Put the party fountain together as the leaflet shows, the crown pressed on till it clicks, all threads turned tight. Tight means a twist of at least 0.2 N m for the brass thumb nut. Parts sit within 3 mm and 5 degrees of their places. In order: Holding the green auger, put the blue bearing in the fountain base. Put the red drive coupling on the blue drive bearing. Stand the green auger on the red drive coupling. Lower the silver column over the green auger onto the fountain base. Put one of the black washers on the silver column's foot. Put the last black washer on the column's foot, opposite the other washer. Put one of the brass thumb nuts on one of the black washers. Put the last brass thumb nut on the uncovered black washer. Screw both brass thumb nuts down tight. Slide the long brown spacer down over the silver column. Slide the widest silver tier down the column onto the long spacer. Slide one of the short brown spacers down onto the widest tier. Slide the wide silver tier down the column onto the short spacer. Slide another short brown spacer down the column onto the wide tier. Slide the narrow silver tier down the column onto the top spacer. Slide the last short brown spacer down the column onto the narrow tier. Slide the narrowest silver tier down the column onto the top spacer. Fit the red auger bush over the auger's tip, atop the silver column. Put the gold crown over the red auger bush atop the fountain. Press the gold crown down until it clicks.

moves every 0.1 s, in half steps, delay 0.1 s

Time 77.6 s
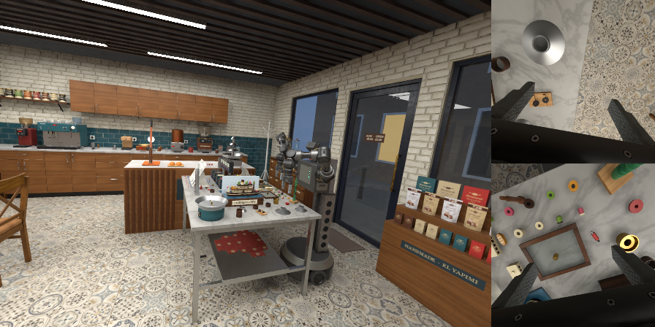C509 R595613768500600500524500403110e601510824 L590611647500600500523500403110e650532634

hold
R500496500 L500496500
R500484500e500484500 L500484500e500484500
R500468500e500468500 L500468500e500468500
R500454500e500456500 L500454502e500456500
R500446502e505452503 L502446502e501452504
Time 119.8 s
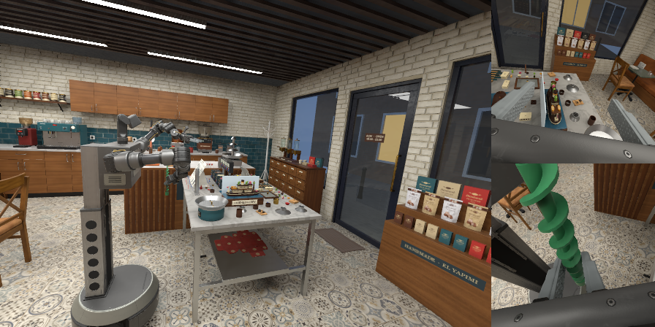C509 R355610637431557544554500584025e411541548 L406528693598522500500500400110e300504742

R426498478 L527586495501506516460
R417500473 L533606494501508518460e546538507
R419500473 L537616493500508520471e550540505
R437500480 L537620493500508522500e553544502
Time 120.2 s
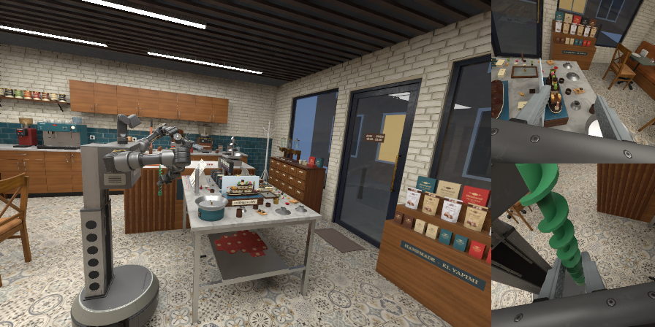C509 R341610633431558544554499584025e411542548 L411545692595532497497500400059e307510744

R460498485 L537622493500508522500e553550502
R482498493 L537620493502510522500e555550498
L537622493502510522500e556550493
L537620493502510522500e559548487
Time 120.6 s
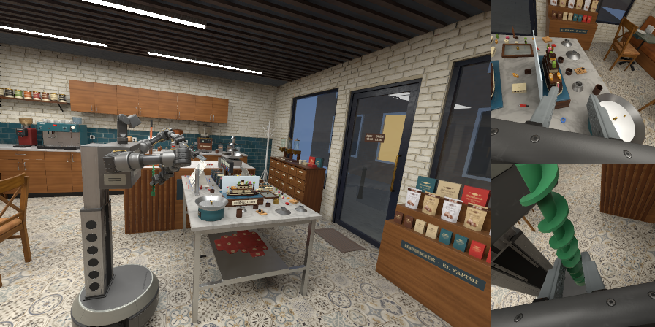C509 R332610630431558544554500584025e411543550 L419569691588547492491500400044e318520744

R500500500 L537622493502508522500
L535620493504508522500
L535620491504508522500
L535620493504510522500e559550470
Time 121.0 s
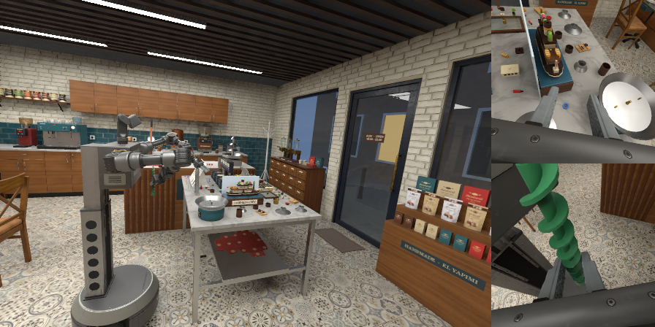C509 R332610630431557544554500584025e411543551 L427594689579560488485500401044e330530741

L535618493504510522500e560550464
L536618495504508522500e559552460
L536618495504508522500e560556454
L536618495506508521500
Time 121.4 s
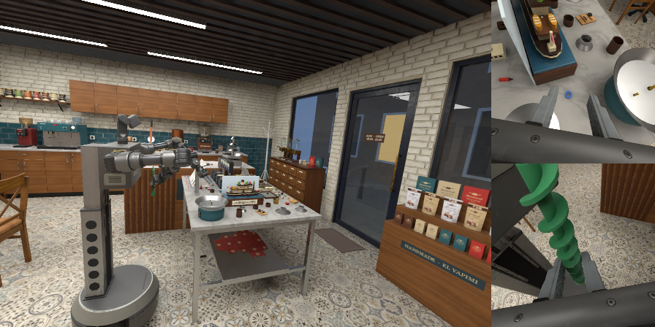C509 R332610630431557544554500584025e411543551 L434619688568572485478500402044e343541734

L533616494506508521500
L531604494506508519500
L528592497505506515500
L520566498504504511500
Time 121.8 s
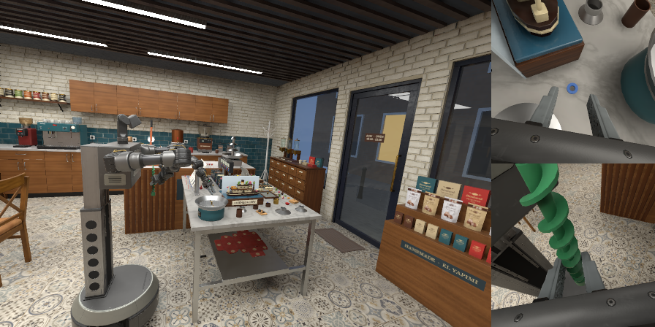C509 R332610630431557544554500584025e411543551 L441643687555582484472500404044e355554722

L512544498502502508500
L506518499
hold
hold
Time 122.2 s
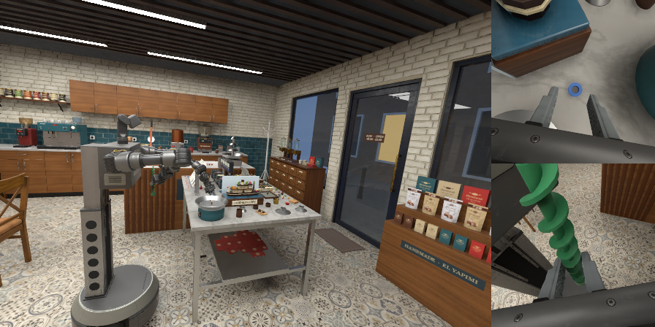C509 R332610630431557544553500584025e411543551 L445653686550585484470499405044e359561715

hold
L500500500
L504506497
L509518494
L516532489
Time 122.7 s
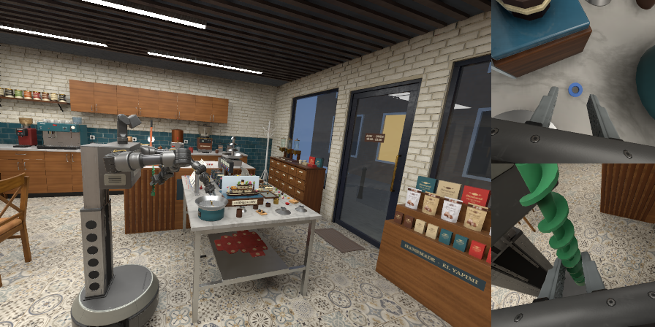C509 R332610630431557544554500584025e411543551 L445653686550585484470499404044e359561715

L521544484
L521544484
L514536489502500500500
L507522497
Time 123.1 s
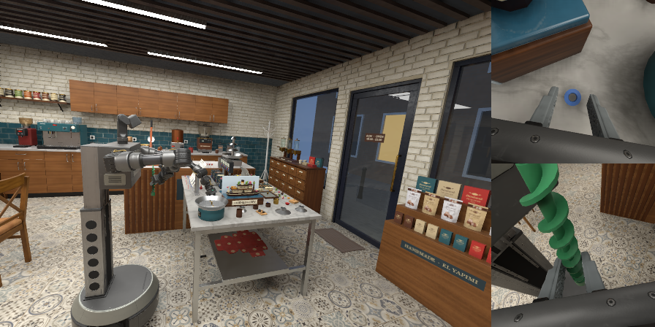C509 R332610630431557544554500584025e411543551 L449661683550585484470499405044e362568708

hold
hold
hold
L500500500500500500478
hold
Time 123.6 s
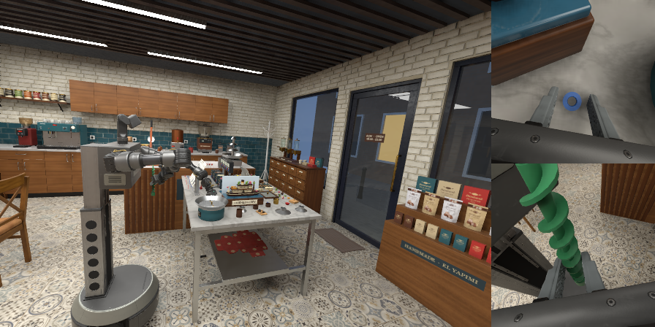C509 R332610630431557544554500584025e411543551 L450664683550585485470500405044e363571706

hold
L500500500
hold
hold
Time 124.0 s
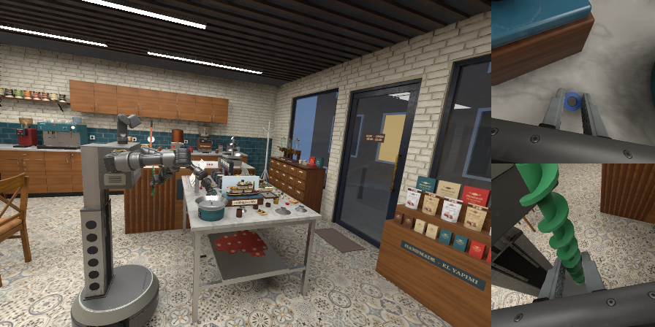C509 R332610630431557544554500584025e411543551 L450664683550585485470500404025e363571706

L500500500500500500497
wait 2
L500484498
L500462498
L499434494
L495418487
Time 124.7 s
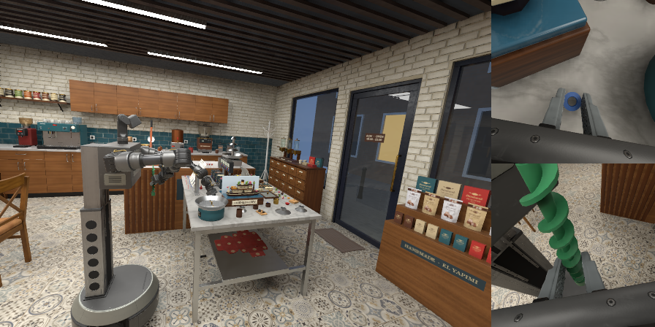C509 R332610630431557544554500584025e411543551 L450659683550585485470500404025e363569707

L490398471e497416515
L490388457500502500500e499408504
L490390437
L491404420
